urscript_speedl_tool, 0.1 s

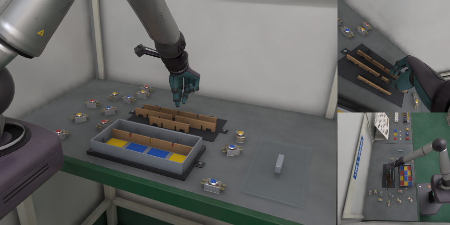R 34 414 946, 0 100 0, 40 0 92, 14, tips 15 32 124, 23 61 125, 7 62 125, -10 40 66, -21 39 59. Camera 501, 0 43 90, 100 0 0

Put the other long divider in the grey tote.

speedl(in_tool([0.003, 0.067, 0.093, 0.03, 0.06, 0.09]), a=5)
rq_move(218)
set_thumb([0.000, 0.000, 0.000])
set_index([0.000, 0.000, 0.000])
set_middle([0.000, 0.000, 0.000])
set_ring([0.000, 0.000, 0.000])
set_little([0.000, 0.000, 0.000])
